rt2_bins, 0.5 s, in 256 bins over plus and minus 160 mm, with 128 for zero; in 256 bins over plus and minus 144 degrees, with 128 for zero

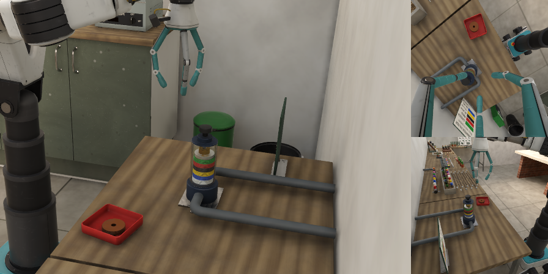R 532 -94 311, 1 0 -100, -50 87 -1, 69, tips 0 -42 199, 35 20 199, -35 21 199. Base. Camera 918 -1272 739, -23 88 -41, 96 28 5

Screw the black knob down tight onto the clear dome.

0 107 127 136 128 128 135 61 128 106 128 147 139 128 108 140 128 128 128 128
